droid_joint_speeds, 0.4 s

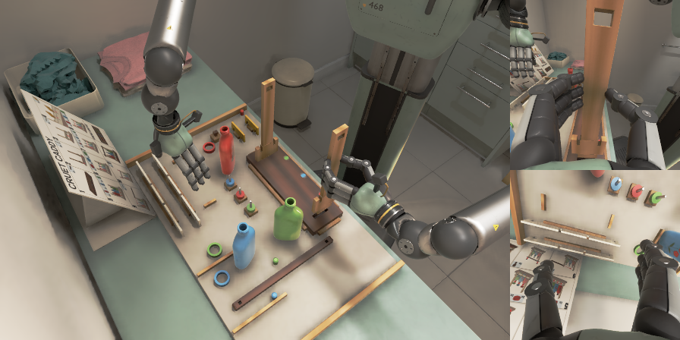R joints 102 33 -124 75 -66 16 42, 627 -299 194, 1 0 -100, 0 100 0, 126, tips 0 -75 145, 23 74 147, 0 74 147, -23 74 147. L joints 41 41 -53 85 -67 53 108, 446 46 265, -33 -94 -1, -94 33 3, 30, tips 0 24 144, 23 -24 146, 0 -24 146, -23 -25 145. Torso joints 841. Base. Camera 978 204 949, -48 -36 -80, -59 81 -1

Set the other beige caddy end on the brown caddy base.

[0.00, 0.00, 0.00, 0.00, 0.00, 0.00, 0.00, 0.00, 0.000, 0.000, 0.000, 0.000, 0.000, 0.000, 0.000, 0.000, 0.000, 0.000, 0.000, 0.000, 0.01, -0.02, -0.05, -0.06, -0.01, 0.01, -0.06, 0.88, 0.000, 0.000, 0.000, 0.000, 0.000, 0.000, 0.000, 0.000, 0.000, 0.000, 0.000, 0.000, 0.000, 0.000, 0.000, 0.000]
